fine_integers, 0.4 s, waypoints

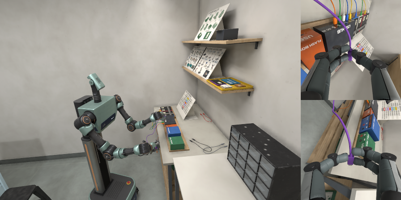R 579 -27 956, 5 83 -56, 46 48 75, 5, tips 0 -13 129, 12 8 130, -12 11 131. L 533 414 1021, -2 89 -46, -28 44 85, 2, tips 0 9 145, 12 -10 147, -12 -12 147. Base. Camera 967 -1054 1800, -34 87 -35, 94 33 -8
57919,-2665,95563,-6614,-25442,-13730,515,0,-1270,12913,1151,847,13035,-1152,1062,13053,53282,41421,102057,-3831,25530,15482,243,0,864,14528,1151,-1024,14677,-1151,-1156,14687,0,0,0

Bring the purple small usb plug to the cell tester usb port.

57763,-2525,94858,-4641,-26964,-12848,0,0,-183,12270,1151,17,12574,-1152,72,12487,47563,45013,94263,-2494,25255,19383,0,0,-541,13824,1151,147,14180,-1151,54,14178,-18,-65,8
